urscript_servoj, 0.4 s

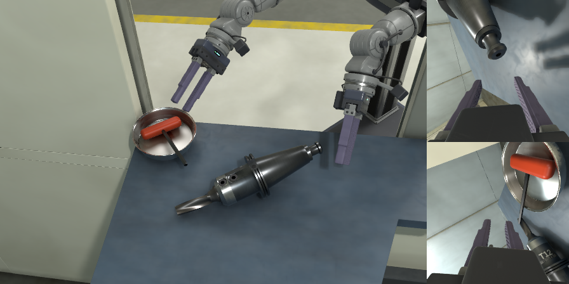R joints -9 81 87 22 -25 96, 819 -9 137, 87 30 -39, -49 36 -80, 24. L joints 2 10 15 -33 -50 -54, 625 287 78, 63 44 -64, -61 -23 -76, 55. Torso joints 692. Camera 1184 698 930, -34 -55 -76, -81 58 -6
servoj([-0.1584, 0.081, 0.087, 0.3844, -0.4385, 1.6748]) # right
rq_move(178) # right
servoj([0.0303, 0.010, 0.015, -0.5745, -0.8722, -0.9416]) # left
rq_move(79) # left
set_torso([0.692])

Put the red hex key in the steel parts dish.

halt
